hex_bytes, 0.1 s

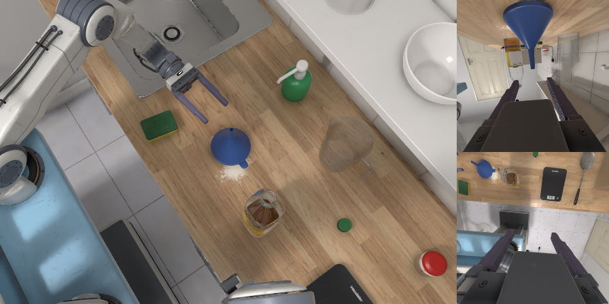R 36 564 -22, 0 100 0, 57 0 -82, 80. L -26 947 464, 70 11 -71, 71 0 70, 60. Camera 1094, 1 94 35, 100 -1 0

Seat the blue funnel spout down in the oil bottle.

80080080080080080000087880788B7FC7E68083FA
